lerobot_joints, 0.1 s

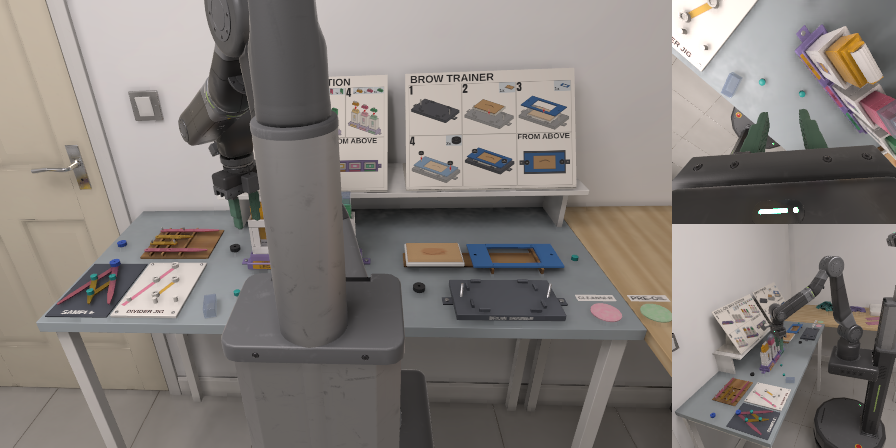R joints -40 28 90 0 63 -13, 450 243 1035, 0 0 -100, 80 -60 0, 38. Torso joints 485. Base. Camera -438 -49 1504, 87 9 -48, 8 -100 -5
{"j1.pos": -40.1, "j2.pos": 27.9, "j3.pos": 89.6, "j4.pos": -0.1, "j5.pos": 62.5, "j6.pos": -12.6, "grip.pos": 35, "t1.pos": 485.3, "forward.pos": 0.0, "left.pos": 0.0, "turn_left.pos": 0.0}

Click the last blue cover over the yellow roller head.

{"j1.pos": -44.8, "j2.pos": 28.8, "j3.pos": 92.1, "j4.pos": 0.1, "j5.pos": 59.2, "j6.pos": 1.4, "grip.pos": 35, "t1.pos": 485.3, "forward.pos": 0.0, "left.pos": -0.1, "turn_left.pos": 0.0}
